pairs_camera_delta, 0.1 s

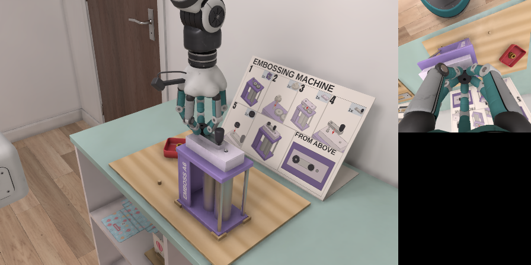R 6 -16 819, 0 86 52, 54 -43 72, 22, tips 0 -19 146, 18 -6 146, 11 15 146, -11 16 147, -18 -6 146. Base. Camera 653, 1 -86 -52

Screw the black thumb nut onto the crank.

position x=+0 y=+0 z=+0 rotation rx=-0.3 ry=+23.5 rz=+14.2 grip=-15 thumb thumb_x=+0 thumb_y=+11 thumb_z=-6 index index_x=-14 index_y=+5 index_z=-8 middle middle_x=-10 middle_y=-12 middle_z=-9 ring ring_x=+8 ring_y=-13 ring_z=-8 little little_x=+14 little_y=+4 little_z=-8 | base forward=+0 left=+0 turn_left=+0.0
